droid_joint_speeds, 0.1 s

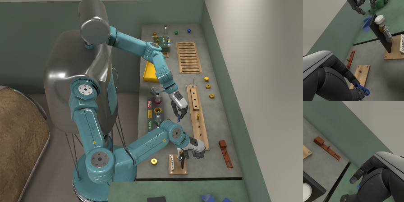R joints 75 74 -71 113 59 -61 44, 509 -360 167, -1 0 -100, 100 0 -1, 17, tips 15 25 124, 15 69 126, 6 44 74. L joints 70 9 -75 98 37 -73 42, 474 -98 135, 5 -4 -100, -75 66 -6, 2, tips 15 -34 124, 16 -57 125, 7 -44 64. Torso joints 304. Base. Camera 339 -998 1139, 0 71 -71, 100 -1 -1

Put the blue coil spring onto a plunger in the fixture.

[0.00, 0.00, 0.00, 0.00, 0.00, 0.00, 0.00, 0.83, 0.000, 0.000, 0.000, 0.000, 0.000, 0.000, 0.000, 0.000, 0.000, -0.02, -0.07, -0.06, 0.64, -0.06, -0.32, 0.15, 1.00, 0.000, 0.000, 0.000, 0.000, 0.000, 0.000, 0.001, -0.011, -0.012, 0.000, 0.000, 0.000, 0.00]
